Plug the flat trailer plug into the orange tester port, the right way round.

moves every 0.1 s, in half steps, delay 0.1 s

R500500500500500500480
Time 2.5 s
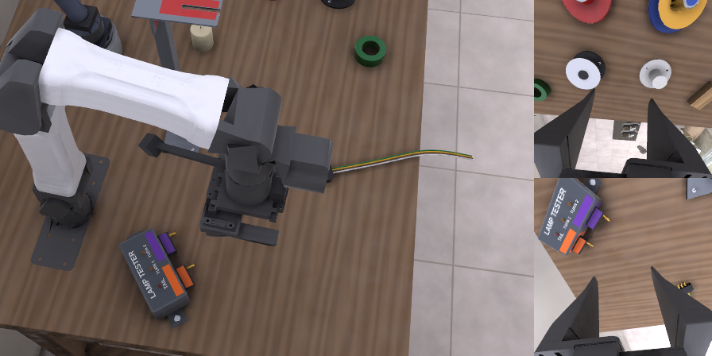C564 R484712340498600501520500598075 L536712481498600500520500598075

R519506496
R548516489
R579528484501500503500
R600534481
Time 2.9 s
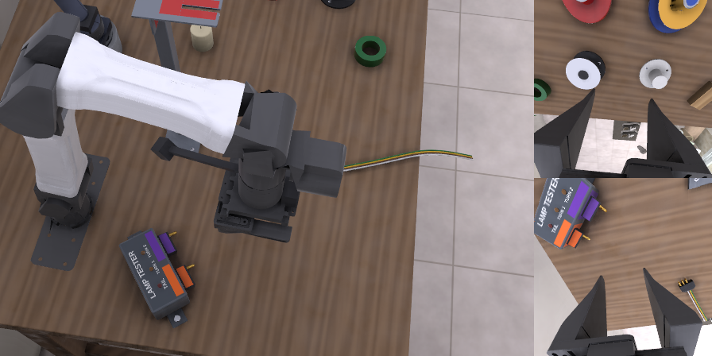C564 R492715339497600501520500598055 L536712481498600500520500598075

R611538479499500504500
R616540482
R613544494499496504500
R608546515501492506500
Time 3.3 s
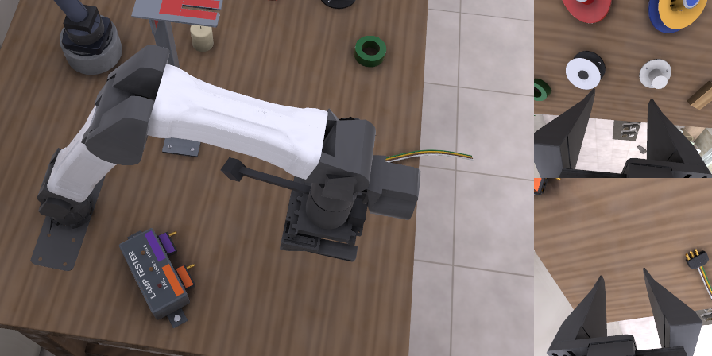C564 R515723335496600501519500598055 L536712481498600500520500598075

R586542549501484506500
R559536581499478504500
R529526607498472506500
R511520619499470504500
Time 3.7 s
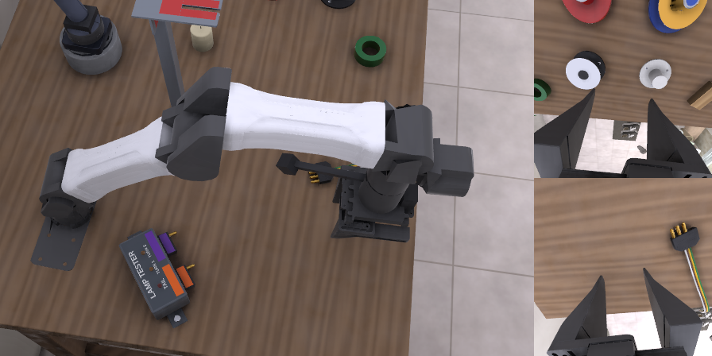C564 R529730349494600500505500600055 L536712481498600500520500598075

R499516611498472503500
R495512589499478502500
R496510560499486502500
R496506531
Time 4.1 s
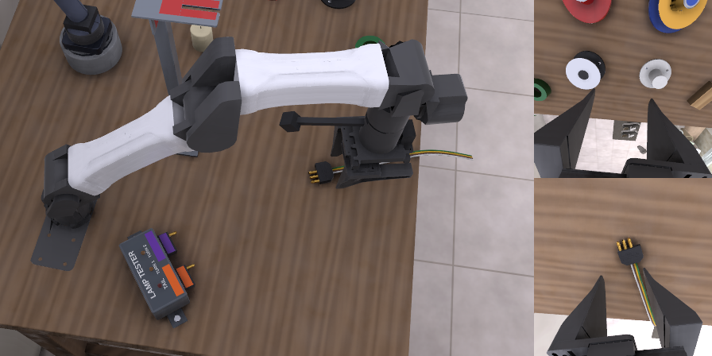C564 R529732368494600499489500599055 L536712481498600500520500598075

hold
hold
R498504499499500502500
R492508497498498503500
R485516497497496505500
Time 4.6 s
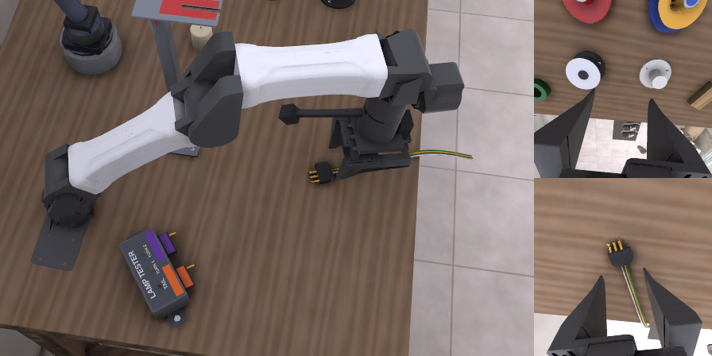C564 R529732369494600499487501599055 L536712481498600500520500598075

R479526495497494508500
R481526496498494503500
R488520499
R496514502499496497472
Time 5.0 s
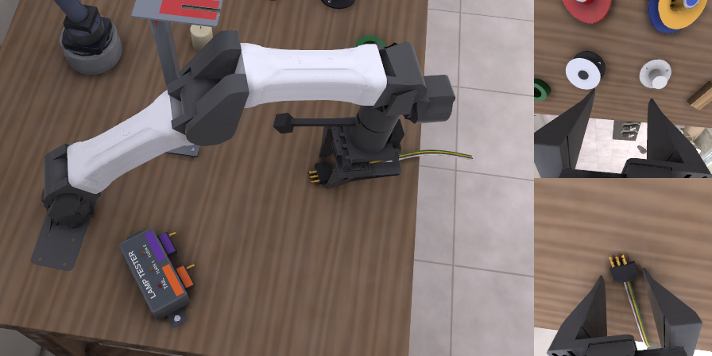C564 R524739368489599497485502599055 L536712481498600500520500598075

R502508501
hold
hold
R501496498498500499500
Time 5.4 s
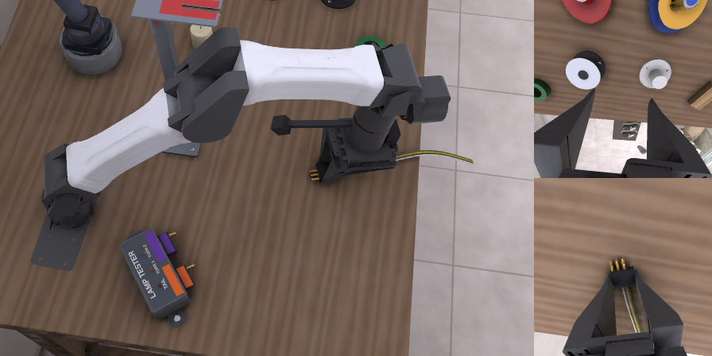C564 R524739369489599497484501599032 L536712481498600500520500598075

R505482496
R509468494498498499493
R515464486498498499504
R513474477498500499500
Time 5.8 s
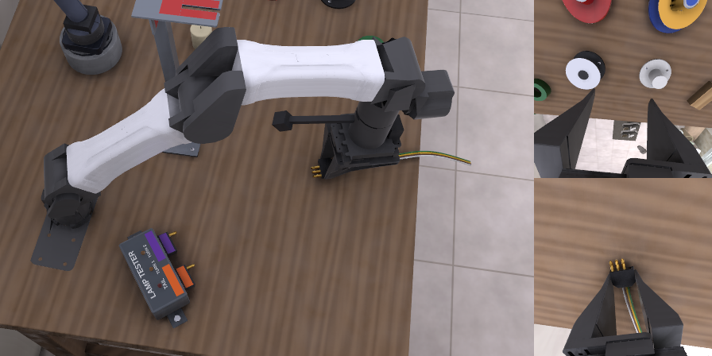C564 R526733367491600497484501599031 L536712481498600500520500598075

R506488480
hold
hold
R498502496
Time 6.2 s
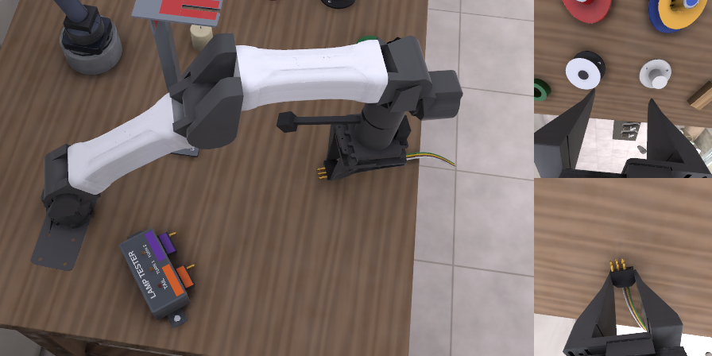C564 R527732366491600497484501599031 L536712481498600500520500598075

hold
hold
hold
hold
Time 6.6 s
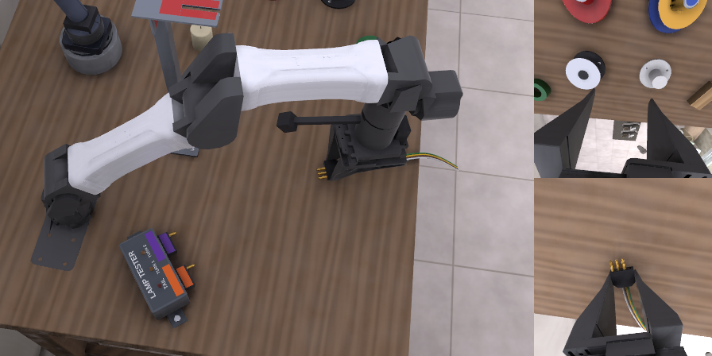C564 R527732366491600497484501599031 L536712481498600500520500598075

hold
hold
hold
hold
